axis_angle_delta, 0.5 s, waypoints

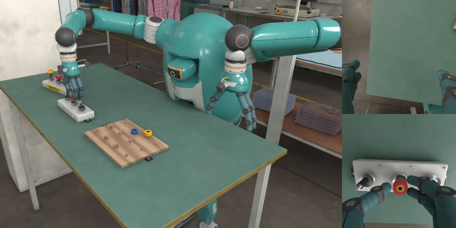R 496 -274 70, 0 0 -100, 5 100 0, 26, tips 0 -22 145, 12 21 147, -12 21 147. L 352 361 139, 0 0 -100, 0 -100 0, 126, tips 0 75 145, 12 -74 147, -12 -74 147. Camera 1068 763 531, -67 -60 -43, -67 74 2

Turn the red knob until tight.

right position: 0.2 0.1 0.0; rotation: 0.00 -0.01 1.00 63.4; thumb: 0.0 0.1 0.0; index: 0.0 -0.1 0.0; middle: 0.0 -0.1 0.0
left position: 0.0 -0.1 0.0
